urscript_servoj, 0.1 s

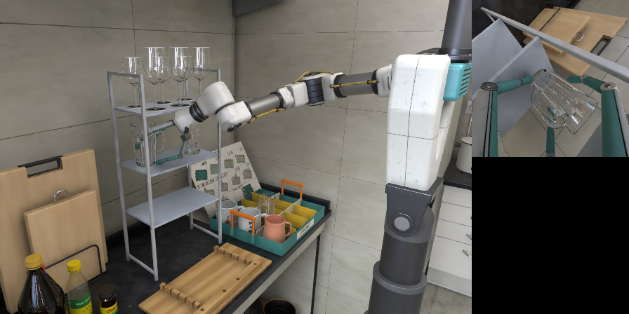R joints 80 13 -97 92 28 -60 77, 743 173 427, 74 31 -60, 56 23 80, 83, tips 0 -48 200, 41 24 199, -41 24 200. Torso joints 547. Base. Camera -143 823 746, 60 -74 -31, -77 -63 1
servoj([1.4042, 0.2259, -1.6878, 1.6132, 0.4965, -1.0401, 1.3370])
rq_move(134)
set_thumb([0.000, -0.048, 0.200])
set_index([0.041, 0.024, 0.199])
set_middle([-0.041, 0.024, 0.200])
set_torso([0.547])
set_base([0.000, 0.000, 0.0000])

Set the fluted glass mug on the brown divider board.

servoj([1.4042, 0.2181, -1.6889, 1.5947, 0.4974, -1.0286, 1.3342])
rq_move(135)
set_thumb([0.000, -0.047, 0.200])
set_index([0.042, 0.024, 0.199])
set_base([0.000, 0.000, 0.0002])
